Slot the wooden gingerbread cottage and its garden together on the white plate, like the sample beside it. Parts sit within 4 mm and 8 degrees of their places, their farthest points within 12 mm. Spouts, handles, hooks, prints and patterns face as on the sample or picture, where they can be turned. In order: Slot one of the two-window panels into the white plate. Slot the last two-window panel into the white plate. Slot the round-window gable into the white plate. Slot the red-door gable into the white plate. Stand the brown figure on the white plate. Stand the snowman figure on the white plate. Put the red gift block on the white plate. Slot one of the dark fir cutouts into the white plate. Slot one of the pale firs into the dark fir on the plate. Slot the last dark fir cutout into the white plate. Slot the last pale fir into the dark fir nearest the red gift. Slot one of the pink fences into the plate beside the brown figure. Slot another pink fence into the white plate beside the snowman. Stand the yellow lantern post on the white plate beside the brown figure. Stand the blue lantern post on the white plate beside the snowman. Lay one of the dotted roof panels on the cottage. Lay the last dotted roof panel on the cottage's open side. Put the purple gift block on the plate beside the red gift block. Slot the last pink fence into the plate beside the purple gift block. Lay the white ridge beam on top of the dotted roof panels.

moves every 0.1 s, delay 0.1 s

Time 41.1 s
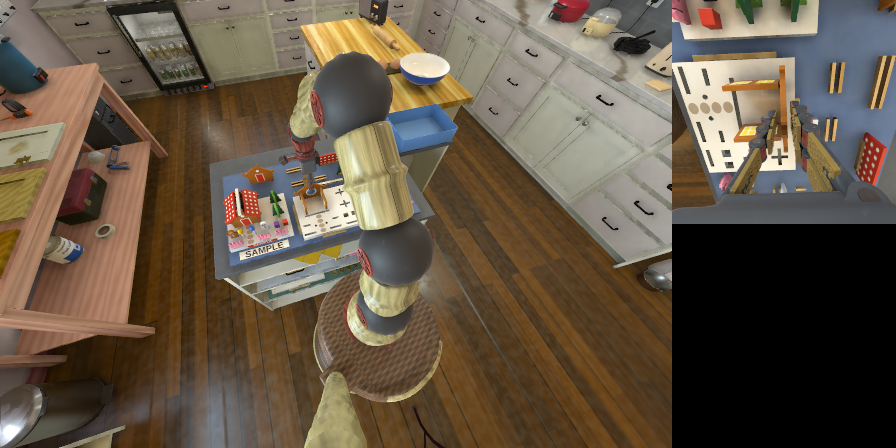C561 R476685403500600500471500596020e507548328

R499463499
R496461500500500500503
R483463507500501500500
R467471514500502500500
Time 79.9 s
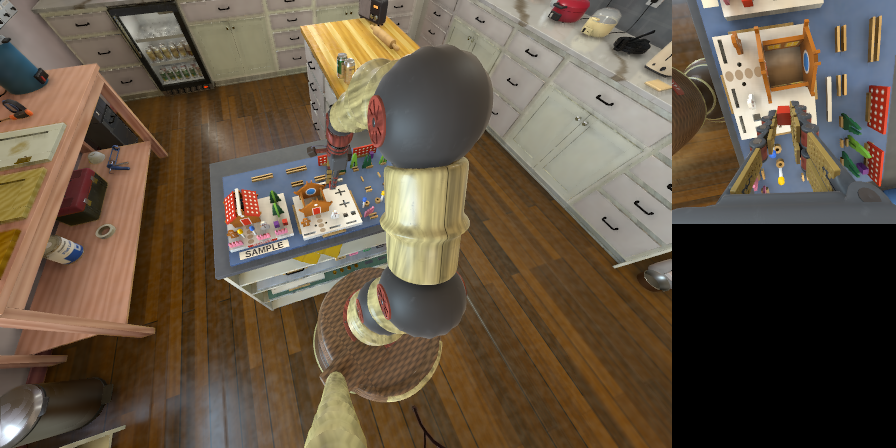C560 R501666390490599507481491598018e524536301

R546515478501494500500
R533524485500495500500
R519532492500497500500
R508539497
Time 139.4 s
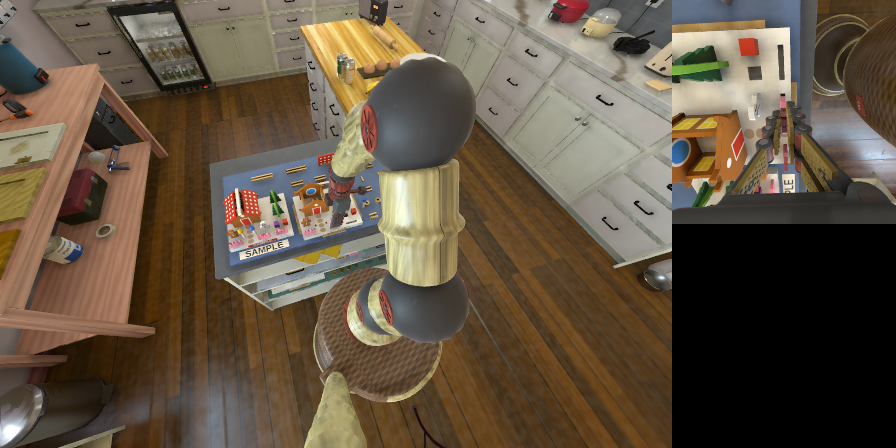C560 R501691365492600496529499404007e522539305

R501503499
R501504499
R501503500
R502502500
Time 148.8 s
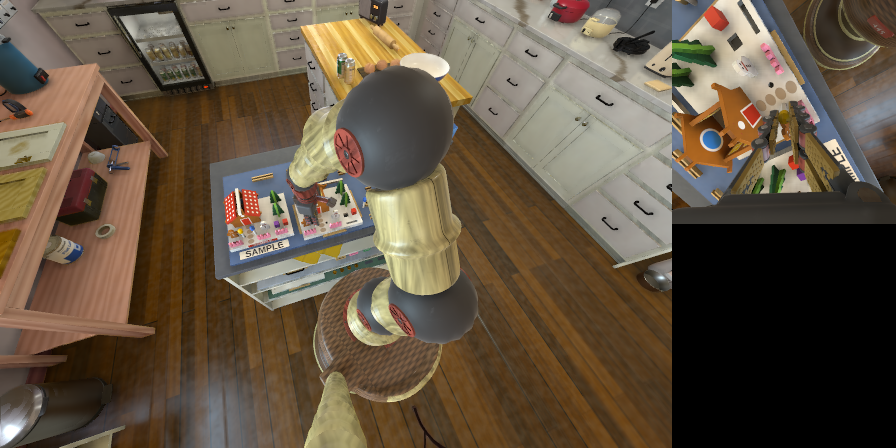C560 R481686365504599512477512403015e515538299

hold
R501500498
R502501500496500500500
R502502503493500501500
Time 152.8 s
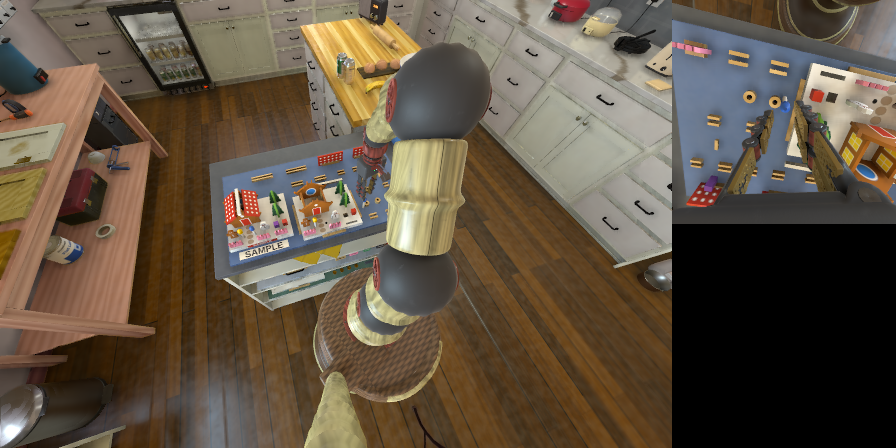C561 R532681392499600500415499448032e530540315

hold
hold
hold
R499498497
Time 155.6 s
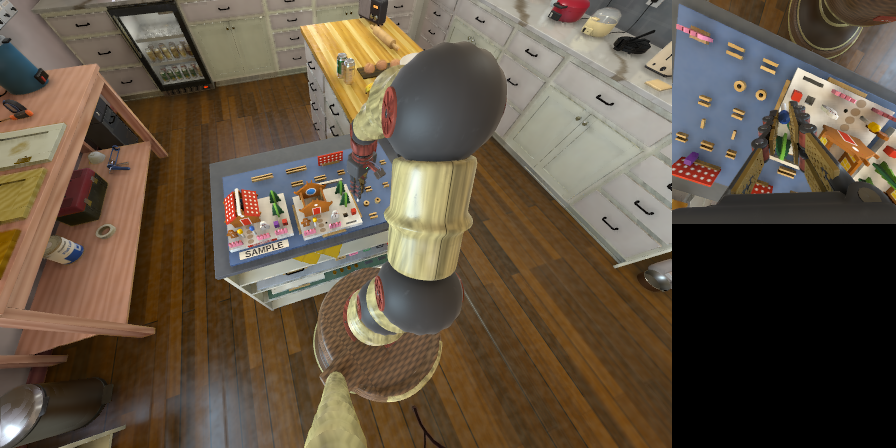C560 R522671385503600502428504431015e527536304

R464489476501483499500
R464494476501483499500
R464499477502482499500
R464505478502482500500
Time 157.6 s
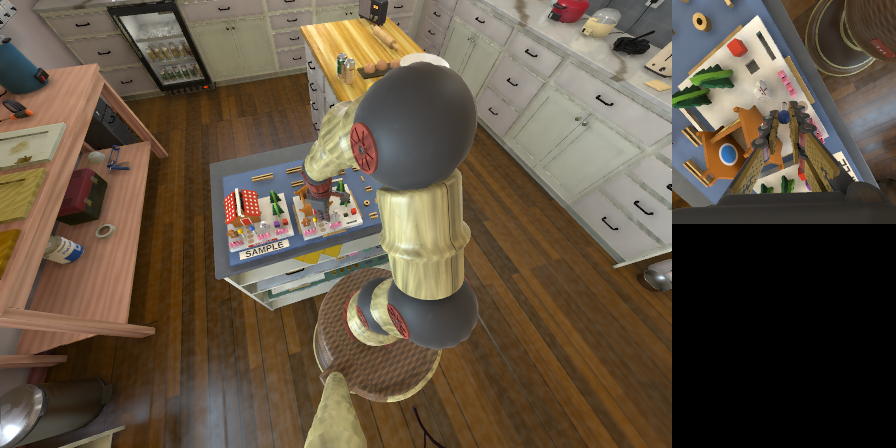C560 R491684368504599511477511403015e519537297

hold
R501502499
R501505499
R501505499
R501502499
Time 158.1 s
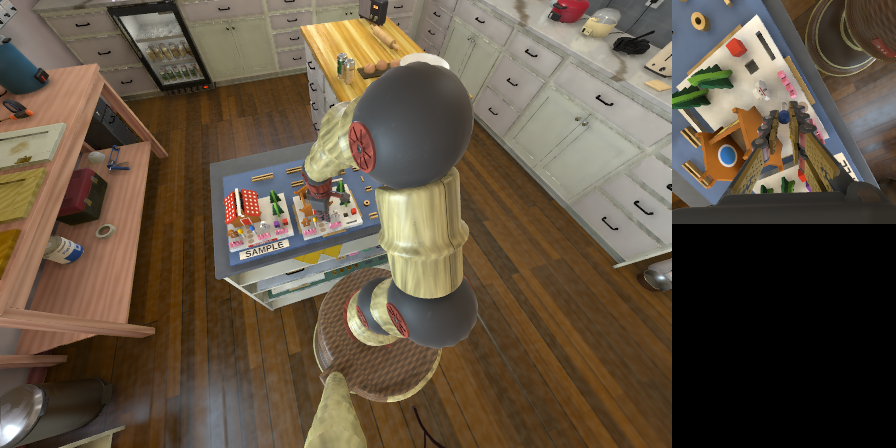C560 R491685368504599511477511403015e518537299

R501500498
R501499497
hold
R501500498
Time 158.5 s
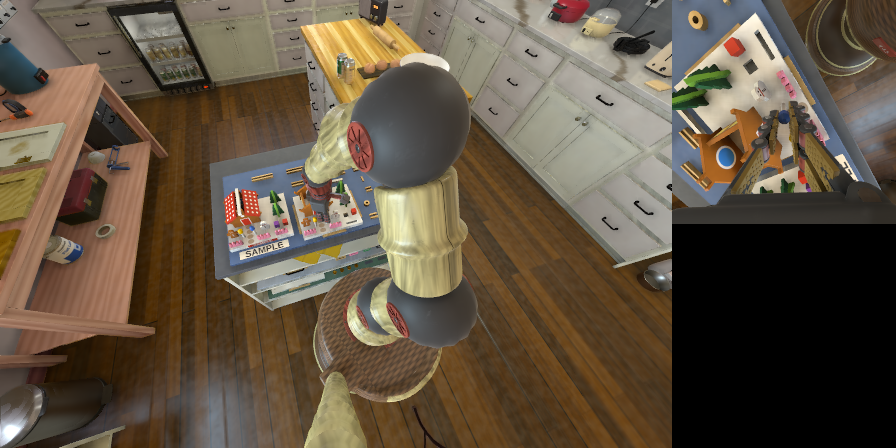C560 R491686367504599511477512403015e518537298

R502501500496500501500
R502502503493500502500
R502505505490500502500
R502507505490500502500
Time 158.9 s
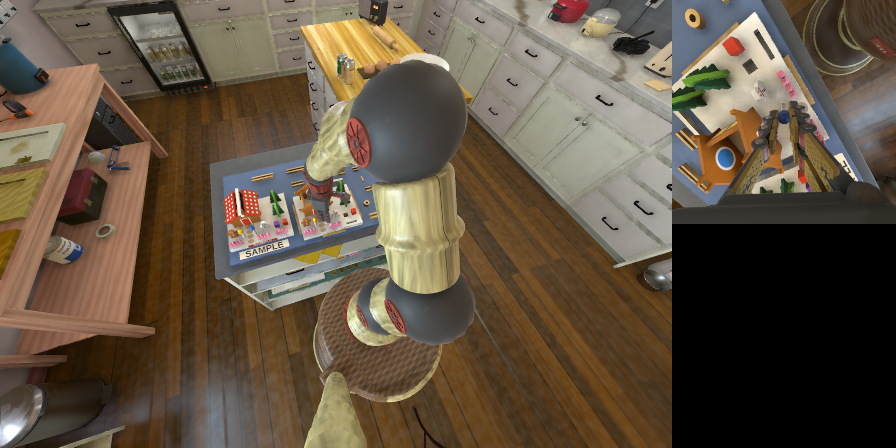C560 R491687368502600507477507403015e518538302

R502506503
R502504501
R501502499500500500500
hold
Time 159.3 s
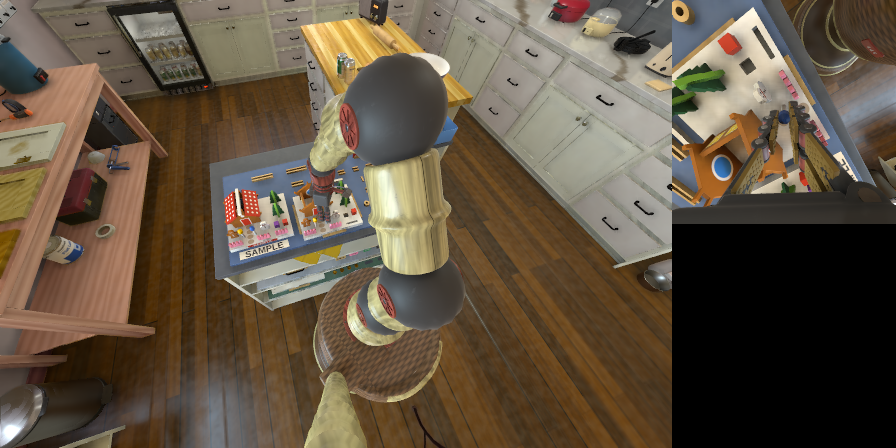C561 R492689370500600498477498403015e516540308

R501502499
hold
R502502499500500500513
R501501499
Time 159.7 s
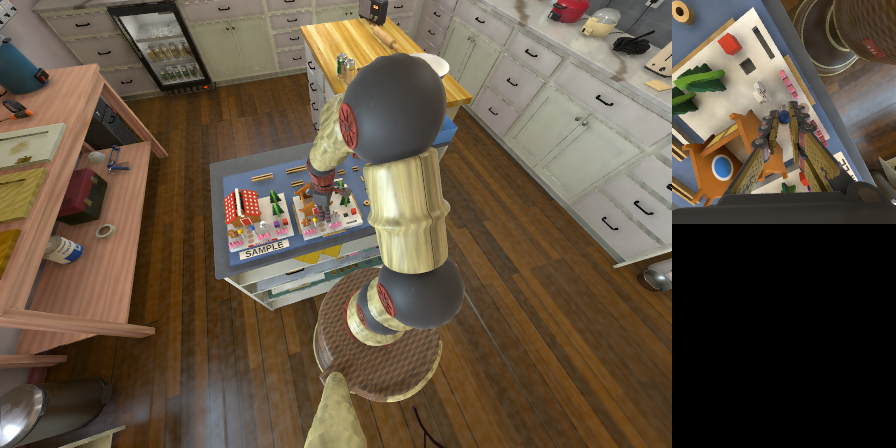C560 R492689370500600498477498403015e516540309

R501499499
hold
hold
hold
hold
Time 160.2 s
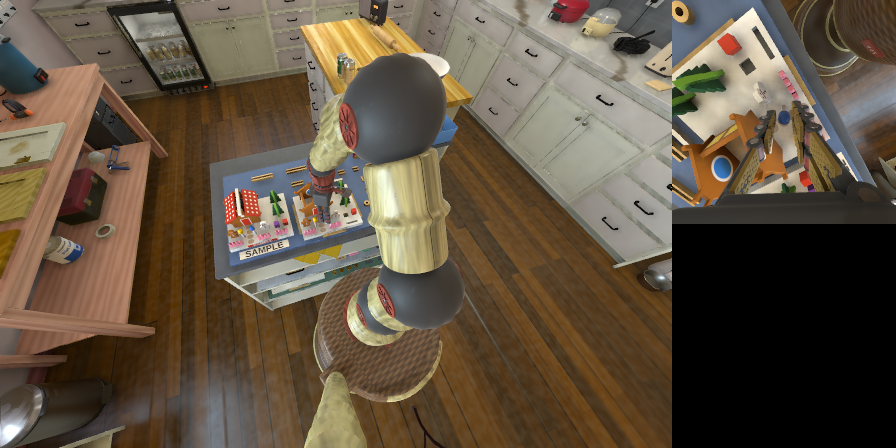C560 R492689370501600497477498403028e516540308

R501498499
hold
hold
R501488499
R501476500
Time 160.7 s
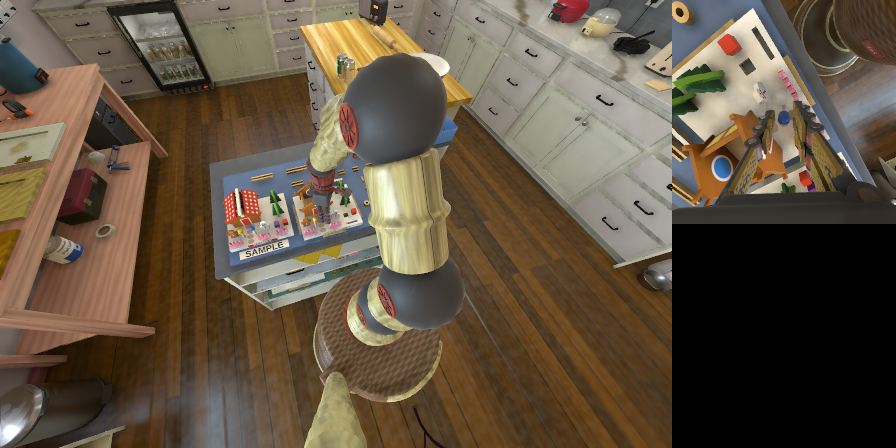C560 R492689369501600497477498403028e516540308

R501465505500498500500
R501461511500496500494
R501465528500493500500
R502474543500492500500
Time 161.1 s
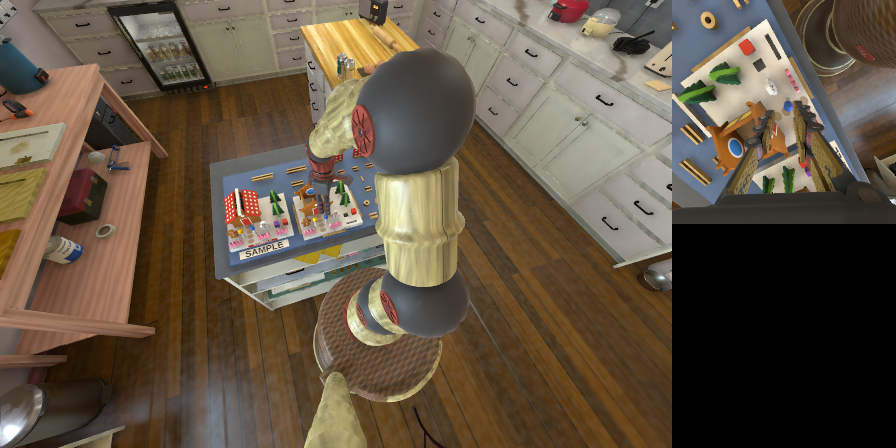C560 R492674373501600498480498402028e519536302

R503483553500491500500
R503488557501491500500
R504492556501492500500
R503494555501492500500
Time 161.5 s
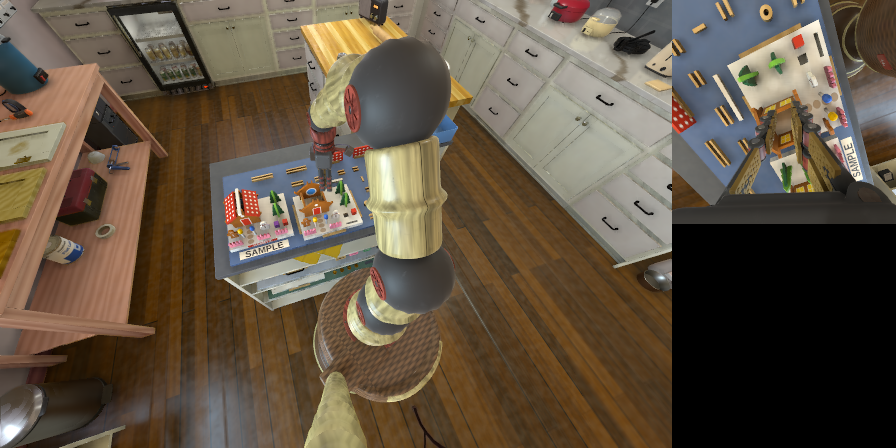C561 R493668395501600497493498400022e518538312

R503497554501492500500
R502499555502492500500
R503502555502492500500
R503503555502492500500
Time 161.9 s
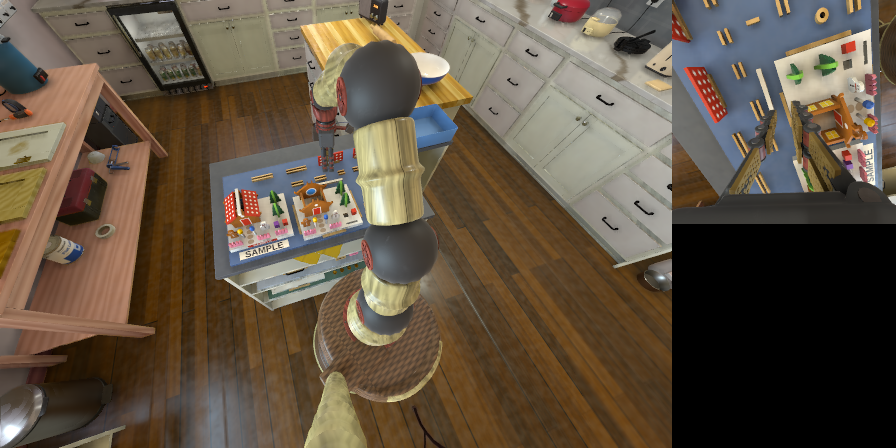C561 R494667419501600498505498400022e516545329

R502506555502492500500
R502508555502492501500
R502513553501492501500
R502517550501492500500
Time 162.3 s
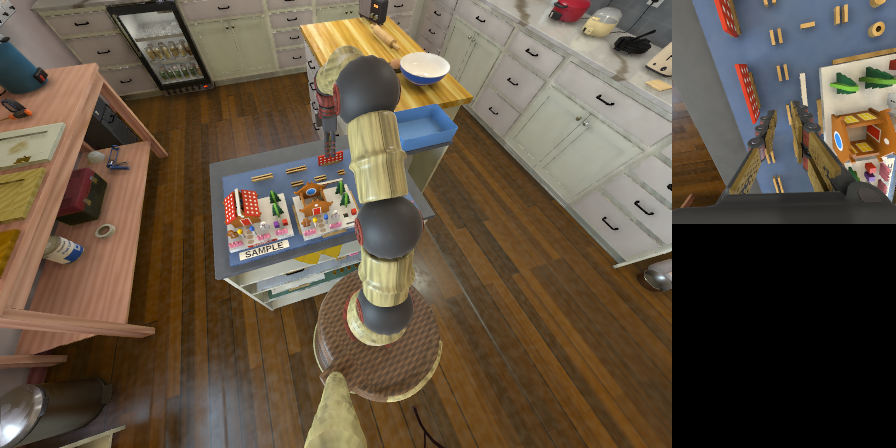C561 R496671442500600498517498401022e515557346

R501523541502492500500
R500526531502493500500
R500523516502495500500
R500518505
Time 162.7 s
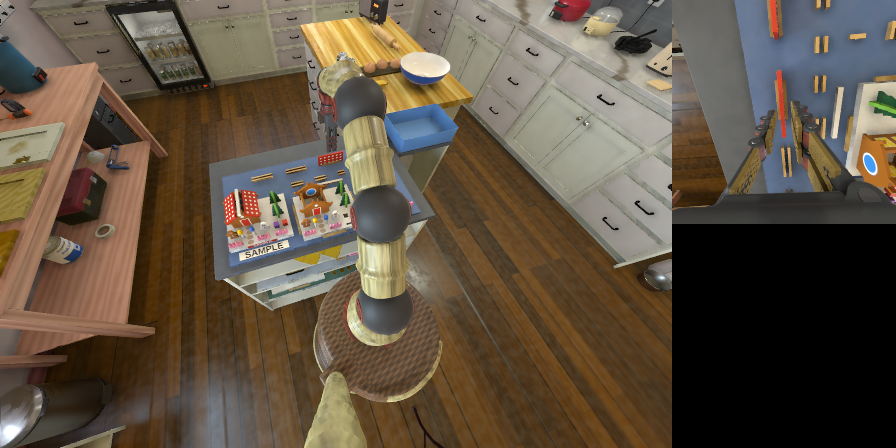C561 R497681458501600498527498404022e514572360

R499509499
hold
hold
hold
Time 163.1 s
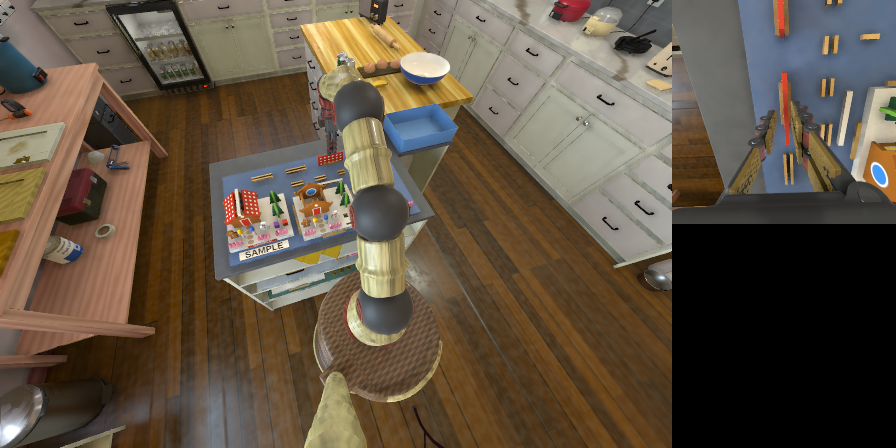C561 R497685459501600499528499404022e514575363

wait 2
R500498497
R499497497
R499497497
hold
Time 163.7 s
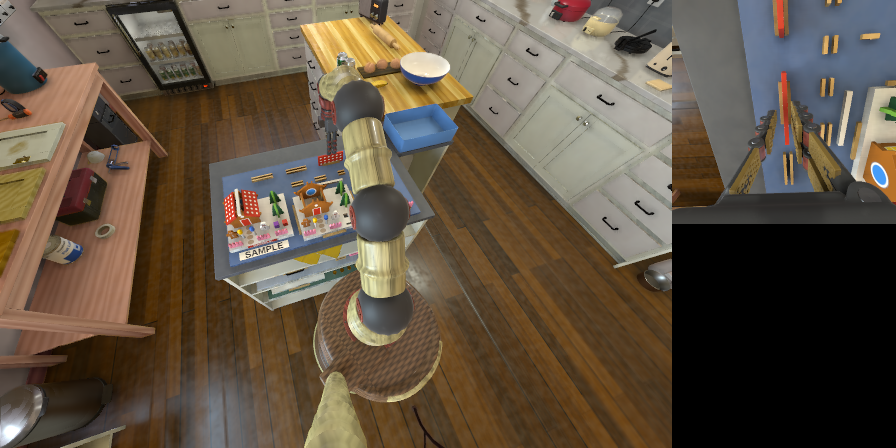C561 R497685458501600500528499404022e514574362

hold
hold
R500502497
R499507496
R499512496
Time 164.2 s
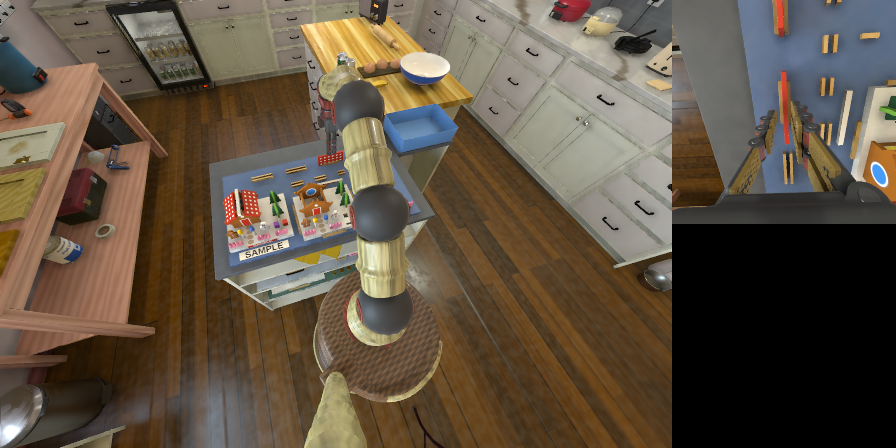C561 R496685458501600500528499404022e514574362

R499513497500500500478
R500511498
R500507499
hold
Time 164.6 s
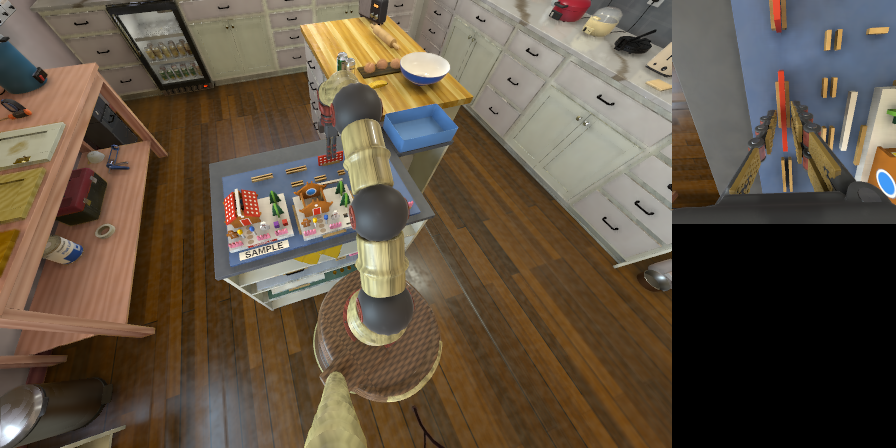C561 R496691457501600499528499404022e513577364

R500499498
hold
hold
hold
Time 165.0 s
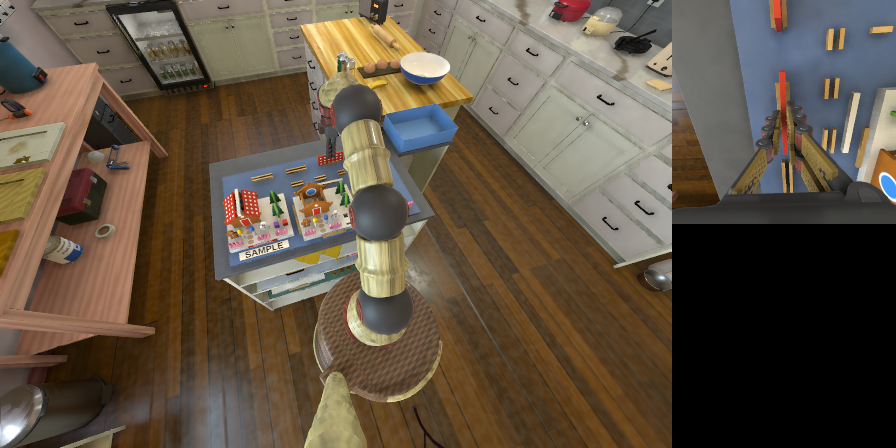C561 R496692458501600500528499404007e513577364

hold
R500488498
R500477497499501500500
R499466494496507499500
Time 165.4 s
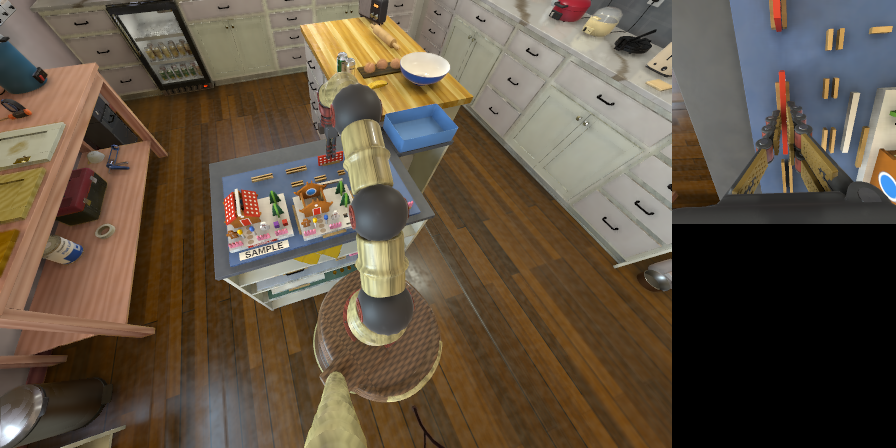C561 R496691457501600499528499404007e513576363

R498464488493512498500
R495465483491515498500
R494470478490516499500
R493475476490516500500
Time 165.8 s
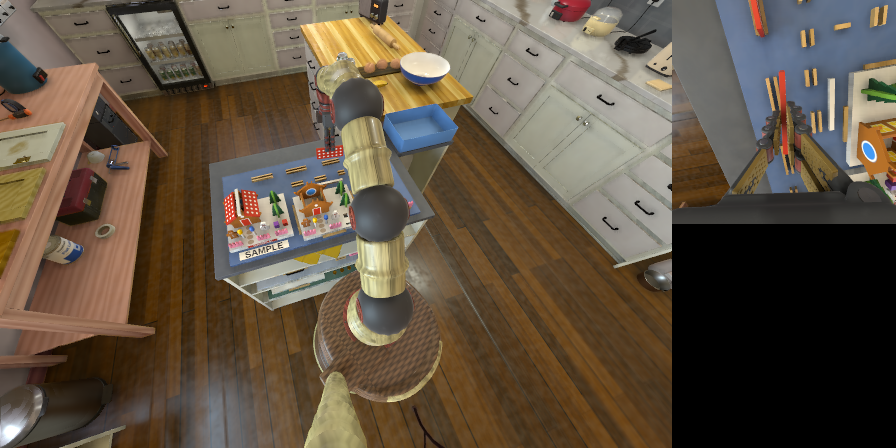C561 R495678454502600491514491401007e513573362

R494479473490516500500
R493482472490516500500
R493483471490516501500
R492484470490516502500
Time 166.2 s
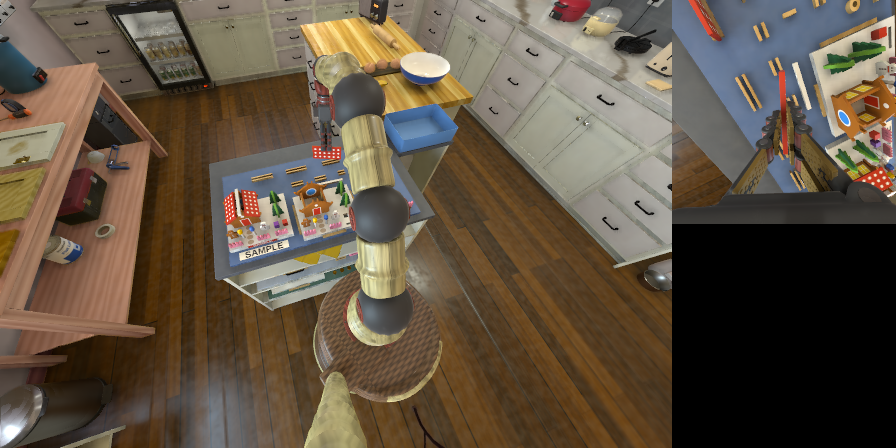C561 R492669444498598478491478403007e513569360

R493486469490516502500
R492488469490516503500
R491489470490516503500
R491491469490516504500
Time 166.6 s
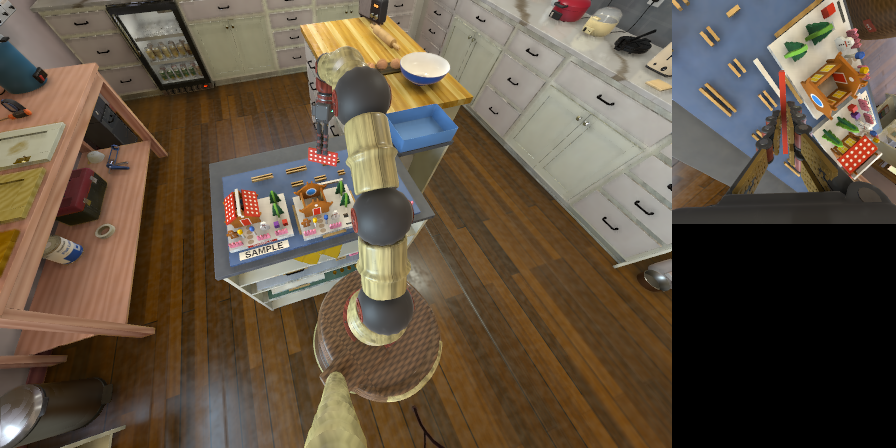C561 R489664432489594467470465411007e515565356

R491492469491516504500
R492493469491517505500
R492493470492517505500
R492495470492516506500
